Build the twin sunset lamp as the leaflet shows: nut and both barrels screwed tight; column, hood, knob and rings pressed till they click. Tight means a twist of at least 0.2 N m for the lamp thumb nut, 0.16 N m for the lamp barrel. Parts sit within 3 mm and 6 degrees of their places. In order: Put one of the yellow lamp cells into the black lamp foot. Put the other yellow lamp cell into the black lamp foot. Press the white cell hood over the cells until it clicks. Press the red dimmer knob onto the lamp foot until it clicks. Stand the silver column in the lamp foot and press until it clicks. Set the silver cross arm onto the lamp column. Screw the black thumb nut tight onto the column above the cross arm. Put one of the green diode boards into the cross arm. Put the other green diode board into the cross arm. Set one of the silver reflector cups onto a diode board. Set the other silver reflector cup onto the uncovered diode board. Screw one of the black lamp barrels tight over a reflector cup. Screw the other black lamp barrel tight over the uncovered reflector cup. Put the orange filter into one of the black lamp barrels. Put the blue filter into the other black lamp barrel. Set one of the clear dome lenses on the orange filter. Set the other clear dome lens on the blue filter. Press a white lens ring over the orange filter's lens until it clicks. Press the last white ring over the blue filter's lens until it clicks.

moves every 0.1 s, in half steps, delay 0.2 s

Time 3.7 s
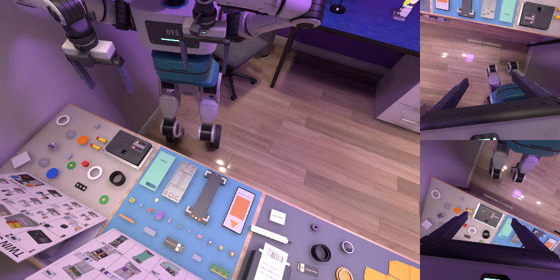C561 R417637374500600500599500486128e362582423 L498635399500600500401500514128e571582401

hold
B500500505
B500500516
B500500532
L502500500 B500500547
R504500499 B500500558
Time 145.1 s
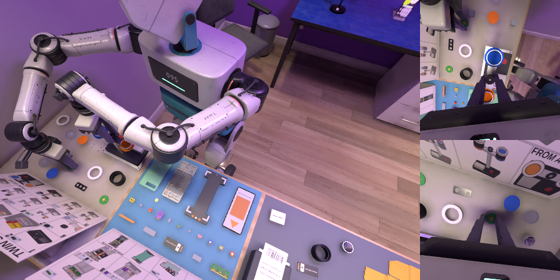C561 R358705330500600500405500530032e363620403 L411670345500600500511500599025e477615309

hold
hold
L500500500500500500510
L500500500500500500509
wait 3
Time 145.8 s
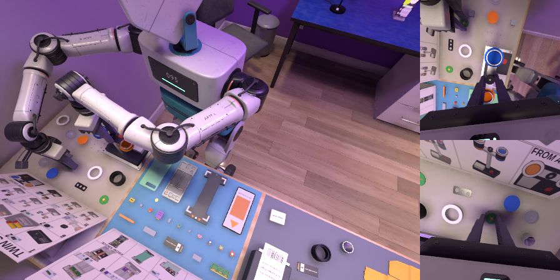C561 R358705330500600500405500530032e363620403 L411670345500600500511500599034e477615309

hold
R500500500500500500518
hold
hold
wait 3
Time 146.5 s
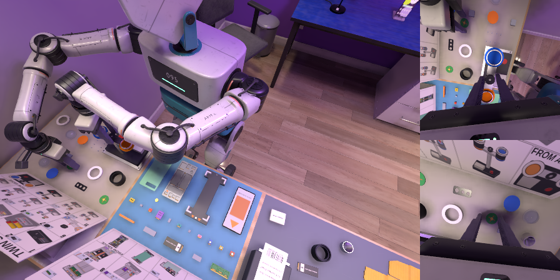C561 R358705330500600500405500530050e363620403 L411670345500600500511500599034e477615309

R500494500
R500482500
R500470500
R500466500
R499466502
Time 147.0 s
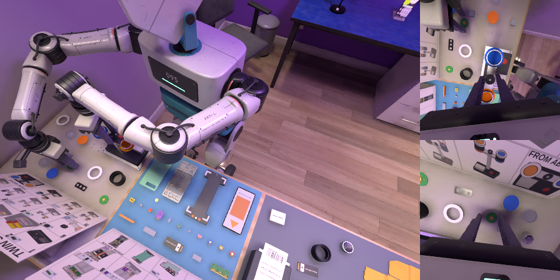C561 R358702330500600500405500530050e363618404 L411670345500600500511500599034e477615309

R500472500
R500480500
hold
hold
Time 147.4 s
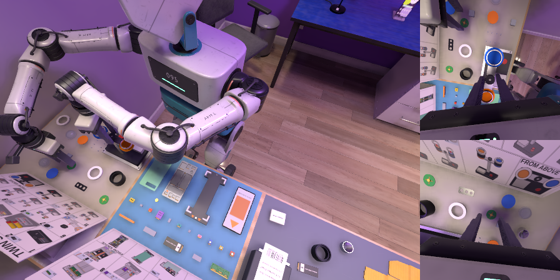C561 R358696331500600500405500530050e363616404 L411670345500600500511500599034e477615309

hold
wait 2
R499518502 L504478497500498500500
R495536504 L508458493501490498503
R493538505 L514458482501466498500e515464492
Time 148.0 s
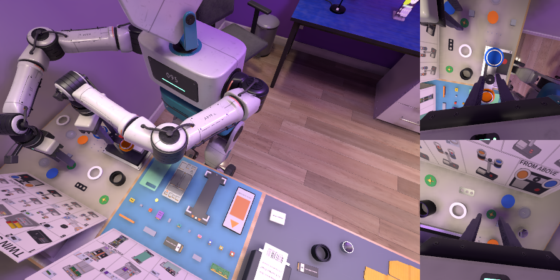C561 R358696330500600500405500530050e363616404 L412670345500600500511500599034e477614309

R494530504 L519468476500442500504e526458484
R497516501 L523480473500430500500e528468481
L524488474500426500500
L524492474500426500500
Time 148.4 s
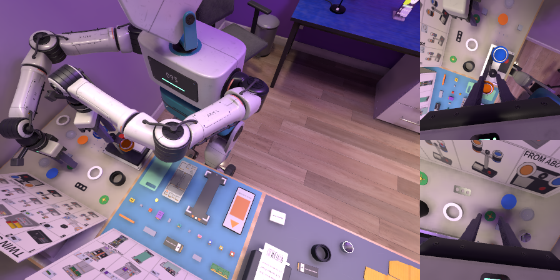C561 R357703331500600500405500530050e363619404 L415662341500600500479500598038e482606306

L524494474501428498504
L524496474501428498500
L525496473500426500500
L524494472500426500500
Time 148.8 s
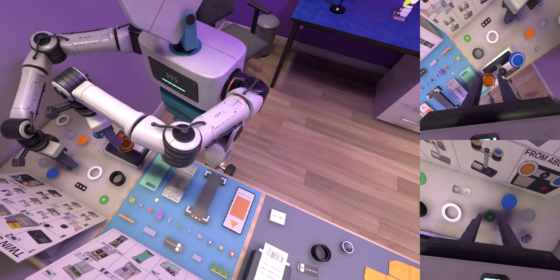C561 R357703331500600500405500530050e363619404 L420660336500600501431499572042e488604302

L524494472501428498500
L524496474501428498500
L525498473498426499503
L525496473498426499500
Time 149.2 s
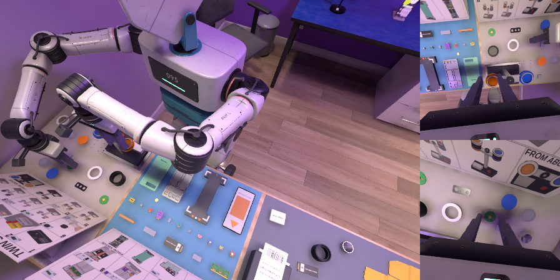C561 R357703331500600500405500530050e363619404 L426659330500600501403500525042e494602298

L524496472500428500500
L525498473501428498500
L525498473501428498500e532484490
L524498474500428500500
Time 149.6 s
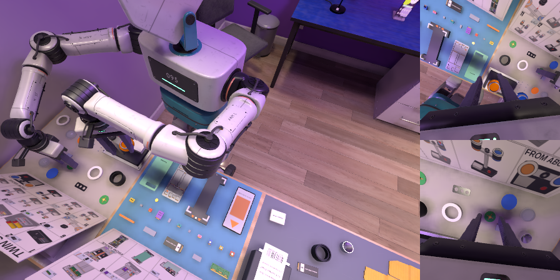C561 R357703331500600500405500530050e363619404 L431658324500600500405500470045e501600295

L524500474500426500500
L524502472500426500500
L524502472500428500500
L524502474500428500500
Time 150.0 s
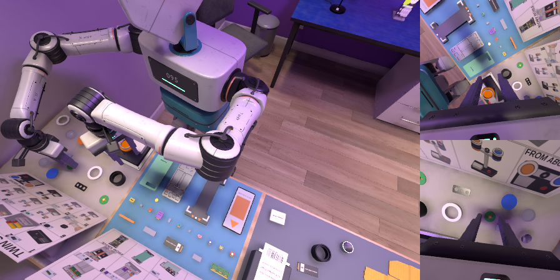C561 R357703331500600500405500530050e363619404 L437658318500600500435500424045e508597292

L524504474500426500500
L523506473500426500500
L524508472501428498500e529488497
L524508474501428498500
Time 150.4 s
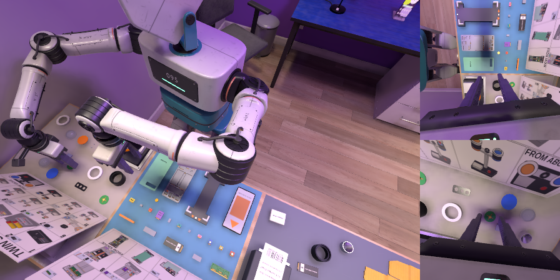C561 R357703331500600500405500530050e363619404 L442659312500600500486500401045e515596291

L524508474500428500500
L523510473498428499500
L523512473498426499500
L524512474500426500500
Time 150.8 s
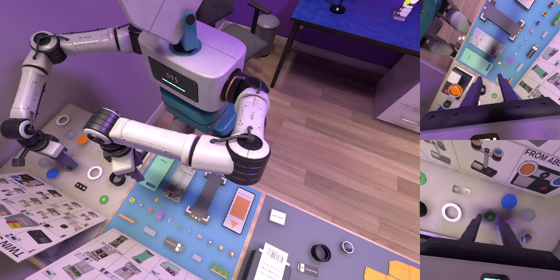C561 R357703331500600500405500530050e363619404 L448661306500600501540501408045e522594290

L524512474500428500500
L523512473500428500500e524490501
L523512473500428500500
L523512473500428500500
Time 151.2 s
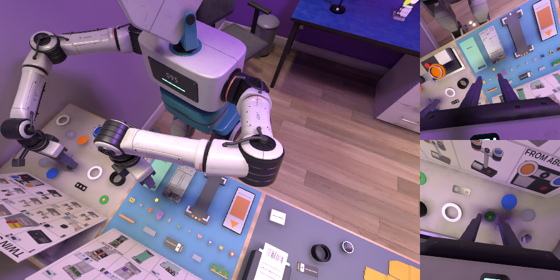C561 R357703331500600500405500530050e363619404 L453664301500600500582500443045e528593290

L524512474500428500500
L524514476498426499500
L524514476499426497500
L523514473501428498500
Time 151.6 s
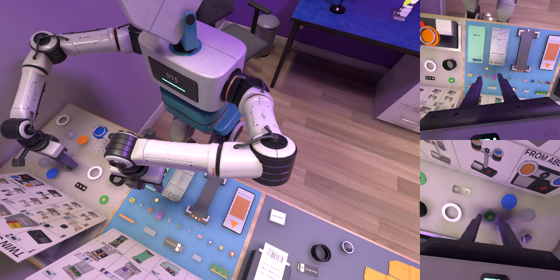C561 R357703331500600500405500530050e363619404 L459667295500600500600500502045e534592290

L524514472500428500500e521494502
L527516469500432500500e525494504
L530518468500442500500
L526518471500462500500
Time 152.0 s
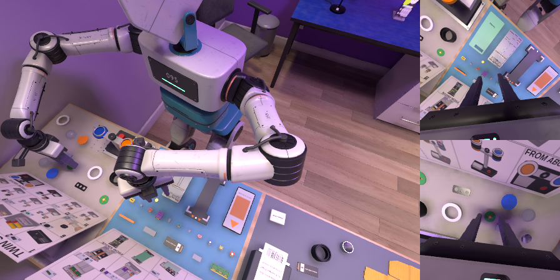C561 R357703331500600500405500530050e363619404 L464670288500600500584500553045e538591290

L522514475498482499500
L514508487498494499500
L505502496500498500500
hold
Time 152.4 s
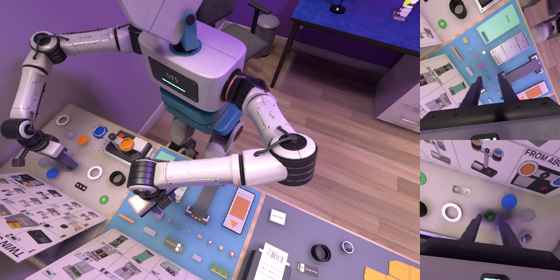C561 R357703331500600500405500530050e363619404 L469673283500600500573500568045e543593290

hold
R500516500
R500528500
R500522500
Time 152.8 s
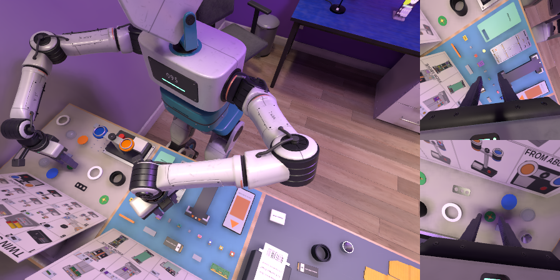C561 R357703331500600500405500530050e363620404 L469673283500600500573500569045e543593290

R500508500
hold
R500502500498500499482
hold
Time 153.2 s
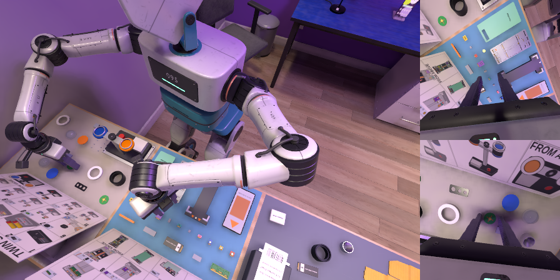C561 R357707331500600500405500530050e363621404 L469673283500600500573500569045e543593290

hold
hold
hold
hold
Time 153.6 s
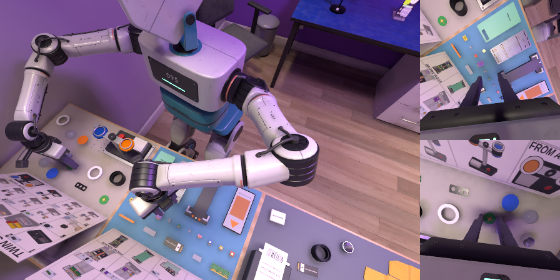C561 R357707331501600499405501530035e363621404 L469673283500600500573500569045e543593290

R502502501502498501496
hold
R500502500500500500500
hold
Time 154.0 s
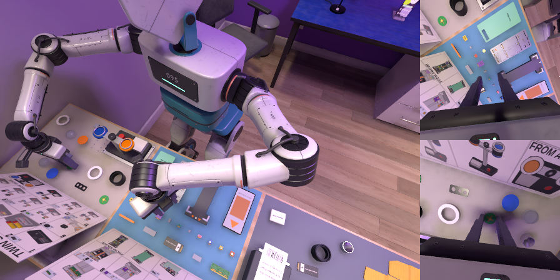C561 R357707331500600500404500529035e363621404 L469673283500600500573500569045e543593290

hold
L479508505500512500500
L458514508500526500500
L451514508500544500500
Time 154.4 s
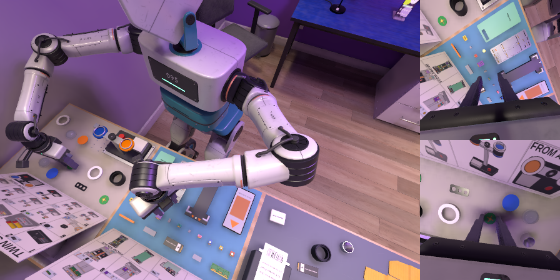C561 R357707331500600500405500530035e363621404 L468674284500600500575500566045e541593289

L454512510500560500500
L457512509500568500500
L458512508499568502500
L461512507499568502500
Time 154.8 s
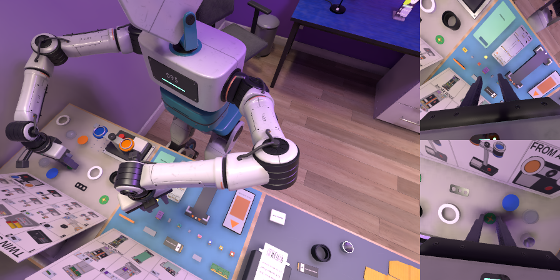C561 R357707331500600500405500530035e363621404 L458676285501600500593499536045e531596288

L461512507500570500500
L460512508500570500500e462514500
L460512508499570502500e462510503
L461512507501570503500
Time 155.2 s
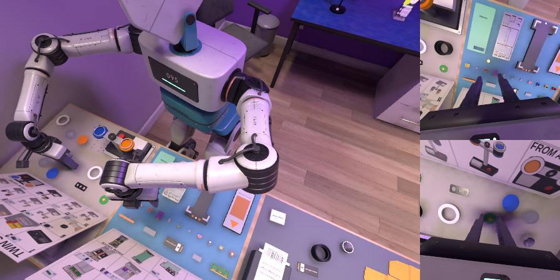C561 R357707331500600500405500530035e363621404 L450679287501600500599499484045e522600287

L461512507502570501500
L458512508500570500500
L460512508499570502500
L460512508499570502500
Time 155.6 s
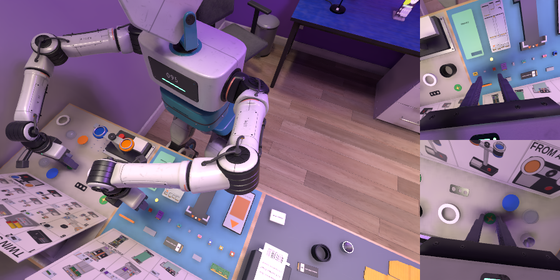C561 R357707331500600500405500530035e363621404 L440682289501600501573500431045e513603288

R500498500 L461512507500570500503
R504478502 L460512508500570500500
R510454507 L460512508499570502500
R524432519 L460512508499570502500
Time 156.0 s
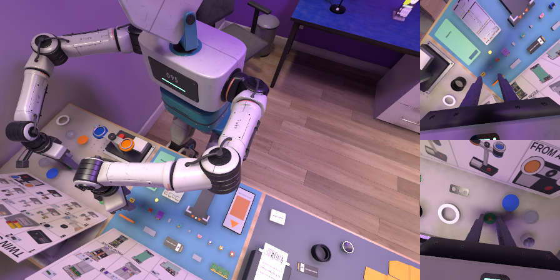C561 R358705332500600500404500530035e363620405 L431685290501600500528500404045e505608290

R540420532 L461512507500568500500
R548414538e497456541 L461512507500568500500
R550414539e500456538 L460512508501570503500
R551412540e502460535 L460512508501570503500
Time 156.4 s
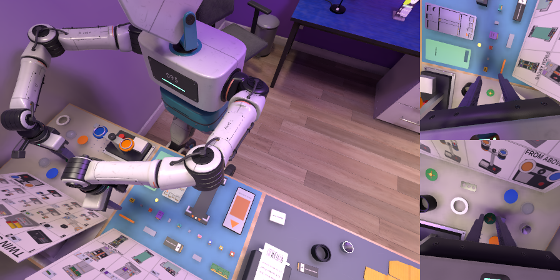C561 R364691336499600499404500530035e361612413 L423687292501600500482500402048e496612294

R553412541 L461512507499570502500
R551412540 L460512508499570502500
R555416537 L460512508500570500500
R569432531 L461512507500570500500
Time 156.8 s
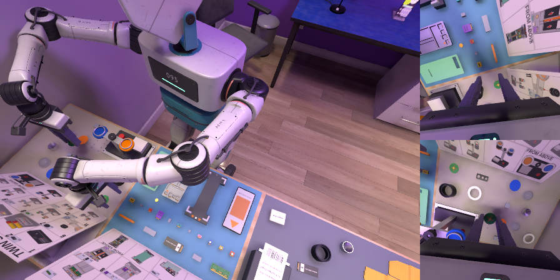C561 R374672345499600499404500530035e362604421 L414689293500600500435500424048e488616298

R583456522 L462514508499570502500
R581492513 L468518506499570502500
R570522504e506490480 L470522505499570502500
R540534500e503498486 L473534504499562502500
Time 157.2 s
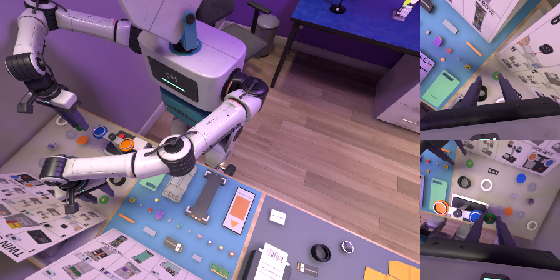C561 R390660352499600499405499530035e363599421 L406692295500600501405501468048e479621306

R514532498 L478544504499550502500
R503520499 L486542502500530500500
L494532499
L500518500
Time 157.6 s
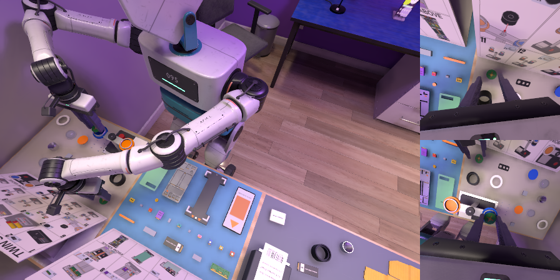C561 R397666352500600500405500530035e364600419 L401700296500600501400500510048e473627312

hold
hold
hold
hold
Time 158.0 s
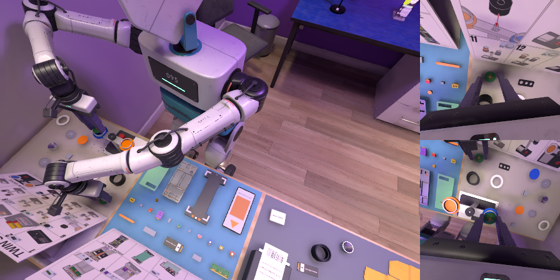C561 R397667352500600500405500530035e364600419 L401704296500600501401500512048e473628312

R500510500 L498514499
R502520501 L498526499
R502516501 L500522500
R500506500 L500508500497500501500
hold
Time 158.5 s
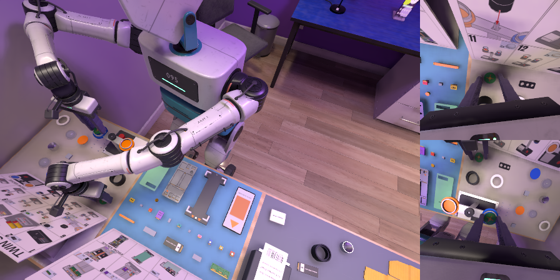C561 R398669352500600500404500530035e363601419 L400707296500600501401500512048e473630313

hold
hold
R500500500500500500510 L500502500500500500483
R500500500500500500505
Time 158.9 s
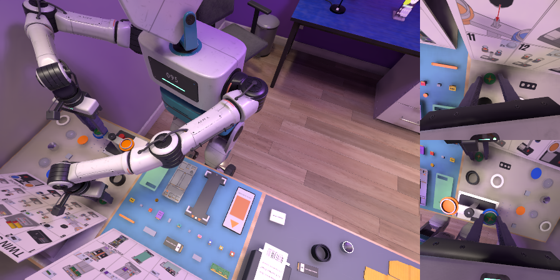C561 R398669352500600500404500530035e363601419 L400707296500600500401500511048e473630313

hold
hold
L500502500
hold
L500502500500500500496
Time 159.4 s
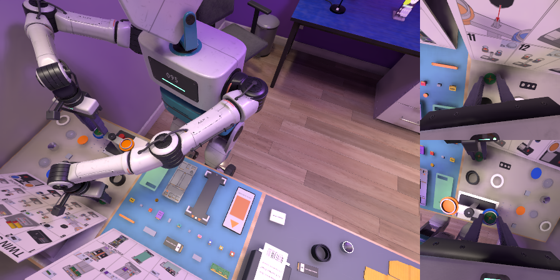C561 R398669352500600500405500530040e363601419 L400707296500600500401500511035e473630313

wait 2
R494480499
R485460499500500500507
R455464499500496500500
R424482499500494500510 L500498500
R408508500500494500500 L502480501
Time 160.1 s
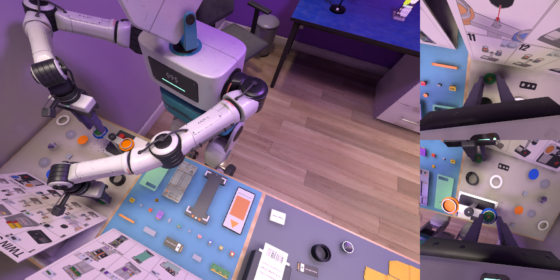C561 R395664352500600500404500529042e363600421 L401707296500600500401500511035e473630313

R405528501500494500500 L503458504
R409544503502492501500e493522519 L511436517
R411552502501492503500 L519426532
R414554501499494502500 L529426549503500499500
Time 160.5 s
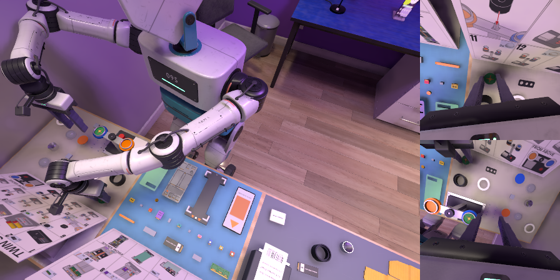C561 R375667352501600500403501524050e361605426 L401701297500600499401500511035e476625309

R413556503499494502500 L537430559e533444472
R413556503499492502500 L540434563
R414556501499492502500 L540434566
R414556501499494502500 L540434566
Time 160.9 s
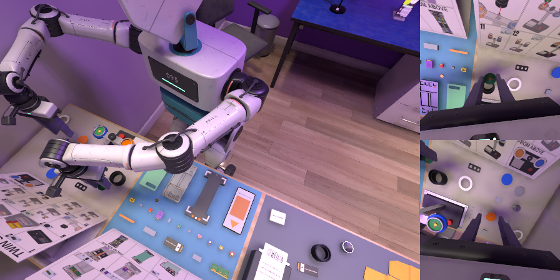C561 R356679352501600500402501519050e360611427 L407685308499600499401499512035e484613303

R417556500499494502500 L539434565
R428554501499494502500 L539434568
R444550500 L540434566
R468540497 L540440566
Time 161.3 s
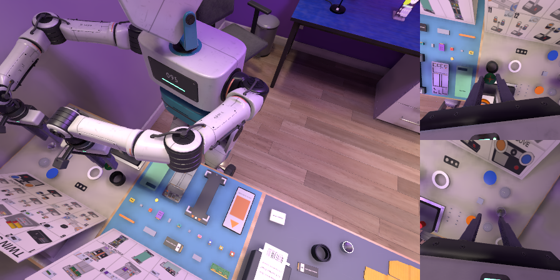C561 R338691352501600500401501514050e359617423 L416671322499600500401499511035e489603301

R488530496 L539452565
R498516499 L530490551
R500506500 L518528532
L509540514
